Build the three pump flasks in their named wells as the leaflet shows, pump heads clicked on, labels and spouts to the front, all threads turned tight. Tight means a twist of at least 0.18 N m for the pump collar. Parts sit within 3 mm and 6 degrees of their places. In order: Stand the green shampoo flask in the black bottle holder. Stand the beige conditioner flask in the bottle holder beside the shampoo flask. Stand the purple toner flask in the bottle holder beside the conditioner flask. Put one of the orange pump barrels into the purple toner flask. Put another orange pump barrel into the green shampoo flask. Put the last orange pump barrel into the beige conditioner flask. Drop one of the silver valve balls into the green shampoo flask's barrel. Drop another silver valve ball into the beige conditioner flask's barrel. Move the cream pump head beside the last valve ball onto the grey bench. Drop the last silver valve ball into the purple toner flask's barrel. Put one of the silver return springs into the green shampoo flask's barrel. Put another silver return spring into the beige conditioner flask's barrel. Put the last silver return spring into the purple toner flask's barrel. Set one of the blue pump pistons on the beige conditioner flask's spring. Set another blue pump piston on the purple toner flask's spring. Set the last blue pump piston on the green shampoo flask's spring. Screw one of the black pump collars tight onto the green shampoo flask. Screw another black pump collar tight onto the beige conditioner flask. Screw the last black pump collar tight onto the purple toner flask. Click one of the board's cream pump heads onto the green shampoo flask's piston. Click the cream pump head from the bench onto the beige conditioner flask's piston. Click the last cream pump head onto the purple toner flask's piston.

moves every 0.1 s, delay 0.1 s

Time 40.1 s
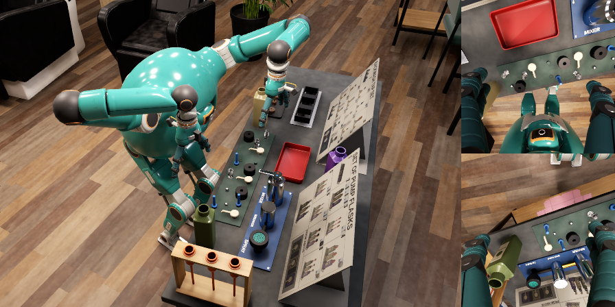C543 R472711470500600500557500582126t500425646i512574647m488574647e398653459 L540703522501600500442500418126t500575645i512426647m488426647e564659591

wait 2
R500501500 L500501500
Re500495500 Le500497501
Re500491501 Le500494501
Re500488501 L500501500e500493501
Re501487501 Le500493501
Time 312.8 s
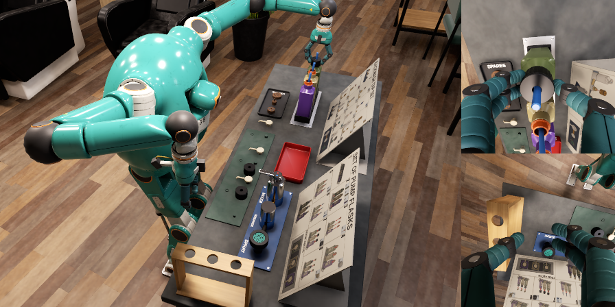C543 R477692416500600500503500600036t500473645i512526647m488526647e403641410 L596715633498600503581503442034t500526645i512476646m488475646e526659651

L500501499500544500500
L500501499500545500500
L499501499500545500500
L499501499500544500500
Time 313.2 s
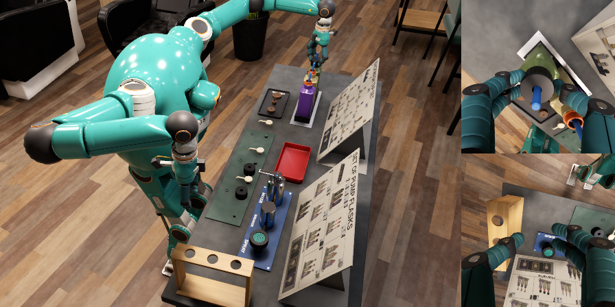C543 R477692416500600500503500600036t500473645i512526647m488526647e403641410 L596715633500600504535504406034t500526645i512476646m488475646e525659652

L499502499500544500500
L500502500500545500500
L499501500500545500500
L499501500500544500500
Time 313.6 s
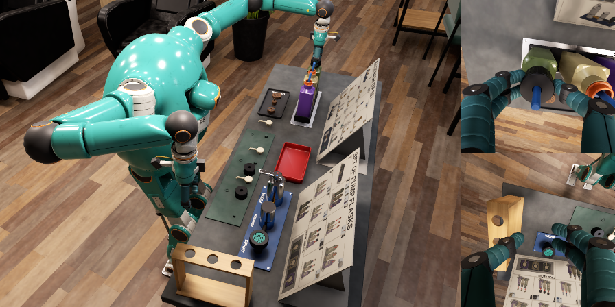C543 R477692416500600500503500600036t500473645i512526647m488526647e403641410 L596715632503600504468504405034t500526645i512476646m488475646e524659653

L499501500500544500500
L499502500500544501500
L499502501500544501500
L499501501499538500500
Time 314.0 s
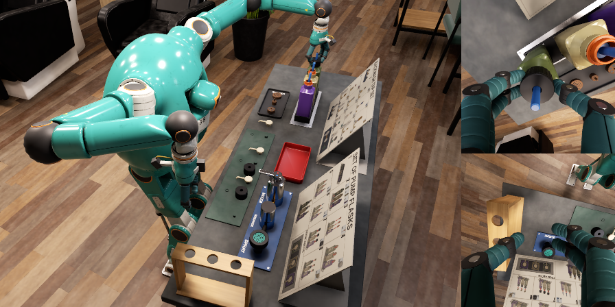C543 R477692416500600500503500600036t500473645i512526647m488526647e403641410 L596716632504600502416504446034t500526645i512476646m488475646e522659654

L499501500499530500500
L500501500500519500500
hold
hold
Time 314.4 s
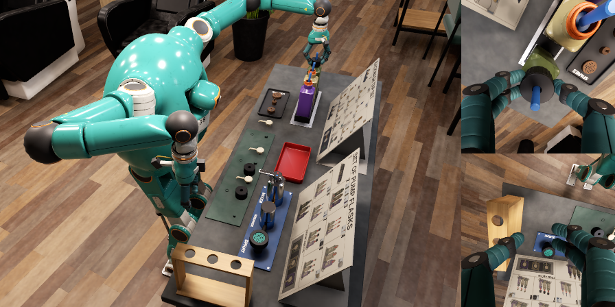C543 R477692416500600500503500600036t500473645i512526647m488526647e403641410 L596716633505600500402504482034t500526645i512476646m488475646e522659655

Lt500484495i500513497m500514496
Lt500493498i500505499m500506499
Lt500501500i500499500m500499500
Lt500502500i500498500m500498500
Lt500503500i500497500m500497500
Lt500504500i500497500m500497500
Lt500505500i500495500m500496500
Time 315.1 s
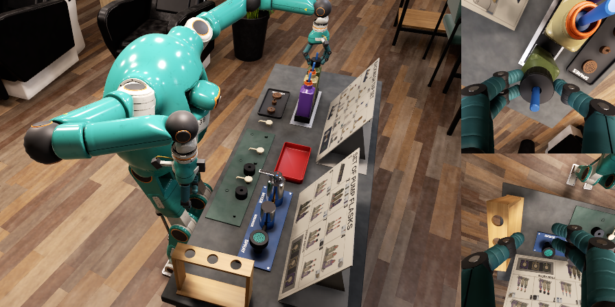C543 R477692416500600500503500600036t500473645i512526647m488526647e403641410 L596716633504600500402504481041t500530645i512472647m488471646e522659655

L500500500t500503500
hold
hold
hold
L500500500500491500500
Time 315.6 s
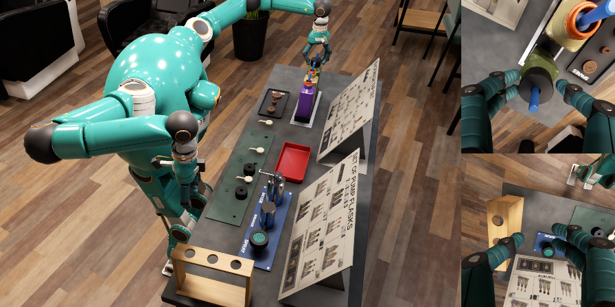C543 R477692416500600500503500600036t500473645i512526647m488526647e403641410 L596716633504600500402504481047t500533645i512468647m488468646e522659655

L500500500500479500500
L500500499500467500500
L501500499500458500500
L501500499500452500500
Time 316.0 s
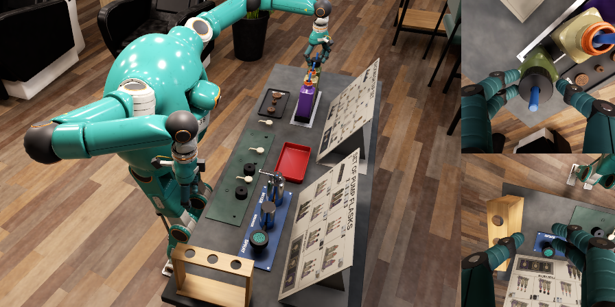C543 R477692416500600500503500600036t500473645i512526647m488526647e403641410 L596716632504600502421504439047t500533645i512468647m488468646e522659655

L501500500500449500500
L501501500500448500500
L501501500500447500500
L501500500500447500500
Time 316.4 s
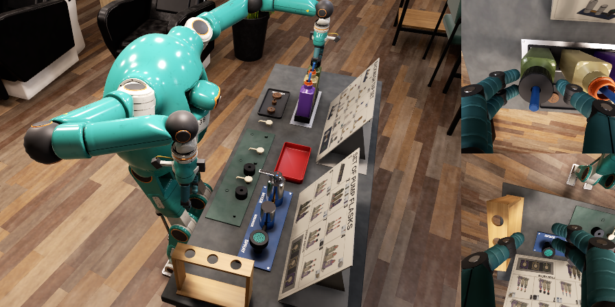C543 R477692416500600500503500600036t500473645i512526647m488526647e403641410 L596716633502600504488504401047t500533645i512468647m488468646e524660653

L501499500500447500500
L501500501500447500500e504497496
L501500501500447500500
L501500501500447499500
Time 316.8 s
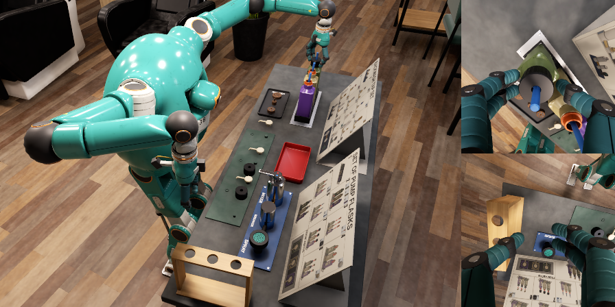C543 R477692416500600500503500600036t500473645i512526647m488526647e403641410 L596716633499600504556504417047t500533645i512468647m488468646e525660652

L500501501500447500500
L500500502500447500500
L500500501500447500500
L499500501500447500500
